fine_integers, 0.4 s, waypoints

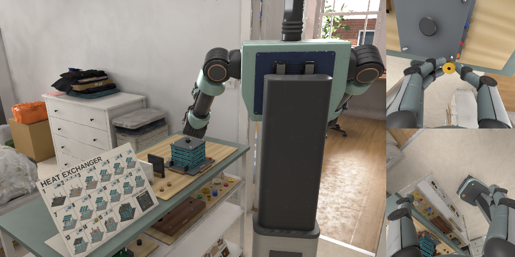R 583 -169 226, -1 0 -100, -83 -56 1, 126, tips 0 -80 143, 12 78 144, -12 79 144. L 510 351 196, 0 0 -100, 95 -32 0, 17, tips 0 16 145, 12 -16 146, -12 -19 146. Base. Camera -1007 158 759, 93 15 -33, 15 -99 -3
58343,-16885,22598,27674,-14717,-73,12610,0,-7985,14272,1152,7848,14386,-1151,7878,14389,50979,35106,19566,25506,18337,-1,1664,0,1613,14475,1152,-1635,14596,-1152,-1888,14645,0,0,0

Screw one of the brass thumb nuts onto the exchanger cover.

58292,-16786,22637,27664,-14711,-46,12610,0,-7895,14300,1152,7882,14372,-1151,7911,14375,51023,34396,17847,24772,19328,-16,214,0,1313,14375,1151,-1156,14435,-1151,-1599,14563,2,3,-4
